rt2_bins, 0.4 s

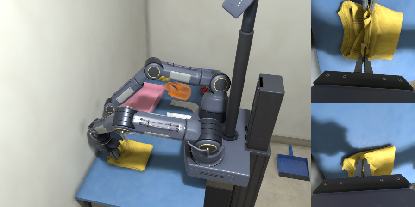R 529 -6 58, -30 6 -95, -95 0 30, 4. L 529 135 56, -30 -9 -95, -95 0 30, 5. Base. Camera 26 1032 1159, 23 -76 -60, -96 -27 -3

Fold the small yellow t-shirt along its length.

0 135 128 114 128 116 128 252 134 128 114 128 116 128 239 128 128 128
